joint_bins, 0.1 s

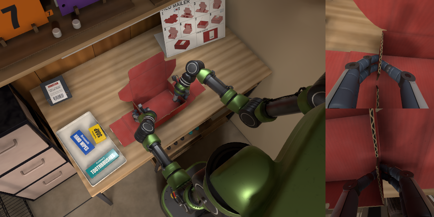R joints -7 13 75 40 -89 97, 513 -99 858, -10 0 -99, 1 -100 0, 0, tips 0 -7 143, 12 6 146, -12 7 146. L joints -3 -3 83 55 -49 50, 582 129 857, 70 -2 -72, 0 -100 2, 0, tips 0 5 143, 12 -9 147, -12 -9 146. Torso joints 745. Base. Camera 122 432 2094, 30 -31 -90, -59 -80 8

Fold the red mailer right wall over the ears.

128 128 128 128 128 128 0 128 128 128 128 128 128 128 128 128 127 127 124 135 133 118 0 128 128 128 128 128 128 128 128 128 128 128 128 128
